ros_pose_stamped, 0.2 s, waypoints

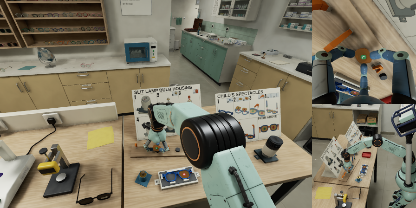R 567 250 25, 1 0 -100, 44 -90 0, 36, tips 0 -31 133, 20 12 132, -20 11 133. Base. Camera 60 217 659, 83 6 -56, 8 -100 0
pose: {position: {x: 0.5674, y: 0.2501, z: 0.0254}, orientation: {x: -0.974, y: -0.226, z: -0.005, w: 0.000}}
gripper: {position: 0.0357}
thumb: {thumb_x: 0.0000, thumb_y: -0.0313, thumb_z: 0.1331}
index: {index_x: 0.0202, index_y: 0.0117, index_z: 0.1325}
middle: {middle_x: -0.0199, middle_y: 0.0114, middle_z: 0.1329}
base: {forward: 0.0000, left: 0.0000, turn_left: 0.000}

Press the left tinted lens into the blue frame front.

pose: {position: {x: 0.5673, y: 0.2500, z: 0.0259}, orientation: {x: -0.973, y: -0.233, z: -0.001, w: -0.001}}
gripper: {position: 0.0305}
thumb: {thumb_x: 0.0000, thumb_y: -0.0325, thumb_z: 0.1334}
index: {index_x: 0.0162, index_y: 0.0098, index_z: 0.1325}
middle: {middle_x: -0.0149, middle_y: 0.0084, middle_z: 0.1329}
base: {forward: -0.0006, left: -0.0001, turn_left: 0.000}
